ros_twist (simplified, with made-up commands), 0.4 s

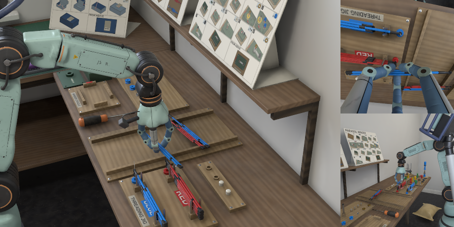R 432 -28 109, 5 0 -100, 35 94 2, 16, tips 0 -13 146, 11 6 145, -19 11 148. Base. Camera 73 -1149 952, 29 80 -53, 93 -36 -4

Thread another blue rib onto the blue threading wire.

twist: {linear: {x: -0.122, y: -0.198, z: -0.016}, angular: {x: 0.00, y: -0.04, z: -0.26}}
gripper: {position: 0.001}
thumb: {thumb_x: 0.000, thumb_y: 0.000, thumb_z: 0.000}
index: {index_x: 0.000, index_y: 0.000, index_z: 0.000}
middle: {middle_x: 0.000, middle_y: 0.000, middle_z: 0.000}
cmd_vel: {linear: {x: 0.000, y: 0.000}, angular: {z: 0.000}}
